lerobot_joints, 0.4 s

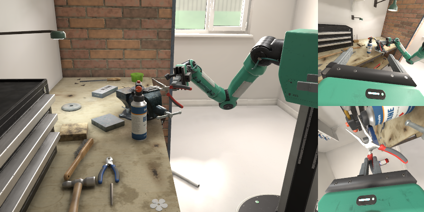R joints -22 30 52 130 -91 58 66, 435 -492 223, 93 32 -18, -21 7 -98, 14. L joints 45 16 -15 107 -83 74 -33, 568 33 373, 4 -100 -7, -100 -3 -3, 110. Torso joints 651. Camera 1328 167 557, -72 -60 -36, -65 76 2
{"right_j1.pos": -22.1, "right_j2.pos": 30.0, "right_j3.pos": 52.3, "right_j4.pos": 129.7, "right_j5.pos": -91.5, "right_j6.pos": 57.7, "right_j7.pos": 66.3, "right_grip.pos": 13, "left_j1.pos": 44.8, "left_j2.pos": 16.0, "left_j3.pos": -14.9, "left_j4.pos": 107.5, "left_j5.pos": -82.6, "left_j6.pos": 73.8, "left_j7.pos": -32.5, "left_grip.pos": 100, "t1.pos": 650.8}

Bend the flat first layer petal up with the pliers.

{"right_j1.pos": -21.4, "right_j2.pos": 25.3, "right_j3.pos": 57.2, "right_j4.pos": 131.2, "right_j5.pos": -95.1, "right_j6.pos": 53.7, "right_j7.pos": 80.2, "right_grip.pos": 0, "left_j1.pos": 44.8, "left_j2.pos": 16.0, "left_j3.pos": -14.9, "left_j4.pos": 107.4, "left_j5.pos": -82.6, "left_j6.pos": 73.8, "left_j7.pos": -32.6, "left_grip.pos": 100, "t1.pos": 650.9}
